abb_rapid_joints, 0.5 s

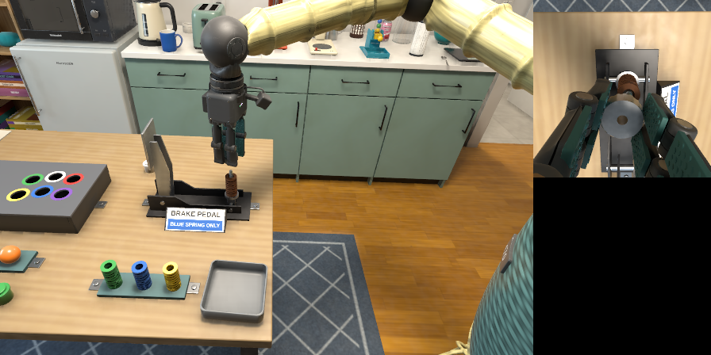R joints 105 29 77 102 102 82 -129, 706 -5 1003, 0 0 -100, -33 94 0, 31. Torso joints 621. Camera 278 444 1402, 47 -65 -60, -79 -61 3
MoveAbsJ [105.3,28.9,76.8,102.1,102.3,82.1,-128.6], vmax, fine, tool0;
g_MoveTo 31.0;
Set_torso [621.1];

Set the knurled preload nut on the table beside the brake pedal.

MoveAbsJ [106.9,31.8,73.4,97.7,103.7,81.1,-91.2], vmax, fine, tool0;
g_MoveTo 0.2;
